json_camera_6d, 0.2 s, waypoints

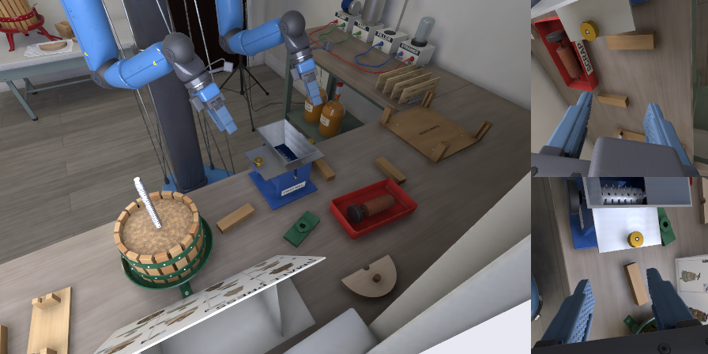R -108 -141 778, 46 75 48, 47 25 -84, 58. L 158 -247 883, 37 85 39, -1 -41 91, 59. Base. Camera 718, 2 -68 -74
{"right": {"position": [-0.108, -0.141, 0.778], "rotation": [0.754, -0.613, 0.237, 0.472, 0.255, -0.844], "gripper": 0.058}, "left": {"position": [0.158, -0.247, 0.883], "rotation": [-0.931, 0.336, 0.143, -0.008, -0.412, 0.911], "gripper": 0.059}, "base": [0.000, 0.000, 0.000]}

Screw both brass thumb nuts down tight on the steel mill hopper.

{"right": {"position": [-0.125, -0.151, 0.778], "rotation": [0.651, -0.672, 0.353, 0.537, 0.079, -0.840], "gripper": 0.058}, "left": {"position": [0.163, -0.264, 0.892], "rotation": [-0.890, 0.455, 0.013, -0.126, -0.273, 0.954], "gripper": 0.059}, "base": [0.000, 0.000, 0.000]}
